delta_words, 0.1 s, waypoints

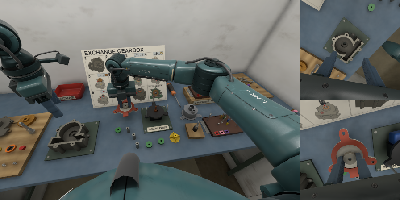R -117 408 379, 0 100 -1, 99 1 16, 27. L -301 282 254, 0 100 1, 55 0 -84, 58. Base. Head -9 45. Camera 1354, 0 70 71, 100 0 0

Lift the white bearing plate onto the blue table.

R left 2 down 27 tipaway 0 close 27 L right 0 tipright 1 B500500500 E499500
